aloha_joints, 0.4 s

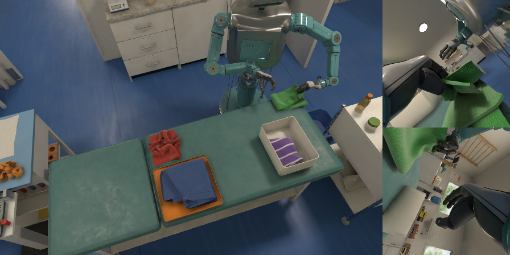R joints 50 14 -110 113 -56 -69 21, 364 97 886, 98 9 -18, -5 97 22, 40, tips 15 20 124, 21 74 125, 4 74 125. L joints -18 60 -12 79 159 -74 -132, 280 338 781, 25 -68 -69, -24 65 -72, 0, tips 13 -41 123, 22 -53 125, 5 -56 127. Torso joints 291. Base. Camera 1574 -170 2253, -53 -13 -84, -13 99 -7
[-0.319, 1.049, -0.213, 1.373, 2.780, -1.298, -2.309, 0.00, 0.013, -0.041, 0.123, 0.022, -0.053, 0.125, 0.005, -0.056, 0.127, 0.876, 0.248, -1.925, 1.977, -0.981, -1.210, 0.374, 0.41, 0.015, 0.020, 0.124, 0.021, 0.074, 0.125, 0.004, 0.074, 0.125, 0.291, 0.000, 0.000, 0.000]

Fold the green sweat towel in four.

[-0.327, 1.049, -0.209, 1.374, 2.782, -1.301, -2.313, 0.00, 0.019, -0.071, 0.108, 0.020, -0.036, 0.116, 0.005, -0.042, 0.120, 0.876, 0.248, -1.925, 1.977, -0.980, -1.210, 0.374, 0.41, 0.015, 0.019, 0.124, 0.021, 0.074, 0.125, 0.004, 0.074, 0.125, 0.291, 0.001, 0.000, 0.000]
